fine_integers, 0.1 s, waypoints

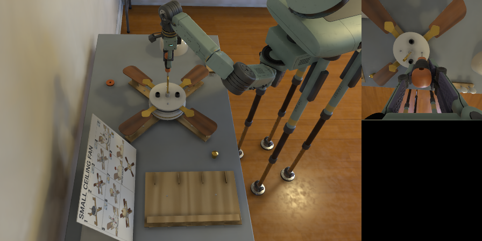R 655 -175 1055, 0 0 -100, -27 -96 0, 31. Base. Camera 1072 823 2042, -27 -54 -79, -92 39 5
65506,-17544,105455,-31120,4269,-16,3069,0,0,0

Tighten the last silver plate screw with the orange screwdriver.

65417,-17749,105555,-31162,-3931,-14,2547,-26,42,-1
